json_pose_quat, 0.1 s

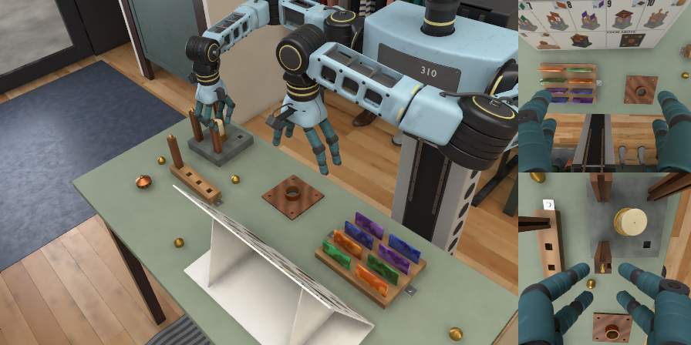R 347 -462 156, 0 0 -100, -100 -4 0, 30, tips 19 -24 131, 19 23 131, -19 22 131, -19 -21 131. L 408 -52 314, 0 0 -100, 0 -100 0, 112, tips 19 66 131, 19 -66 131, -19 -66 131, -19 66 131. Base. Camera 902 434 895, -45 -59 -67, -74 67 -10
{"right": {"position": [0.347, -0.462, 0.156], "rotation": [0.000, -0.723, 0.691, -0.001], "gripper": 0.030, "thumb": [0.019, -0.024, 0.131], "index": [0.019, 0.023, 0.131], "middle": [-0.019, 0.022, 0.131], "ring": [-0.019, -0.021, 0.131]}, "left": {"position": [0.408, -0.052, 0.314], "rotation": [0.001, -1.000, 0.000, 0.001], "gripper": 0.112, "thumb": [0.019, 0.066, 0.131], "index": [0.019, -0.066, 0.131], "middle": [-0.019, -0.066, 0.131], "ring": [-0.019, 0.066, 0.131]}, "base": [0.000, 0.000, 0.000]}

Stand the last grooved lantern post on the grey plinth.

{"right": {"position": [0.347, -0.461, 0.157], "gripper": 0.031, "thumb": [0.019, -0.023, 0.131], "index": [0.019, 0.024, 0.131], "middle": [-0.019, 0.023, 0.131], "ring": [-0.019, -0.023, 0.131]}, "left": {"rotation": [0.000, -1.000, 0.000, 0.001]}}
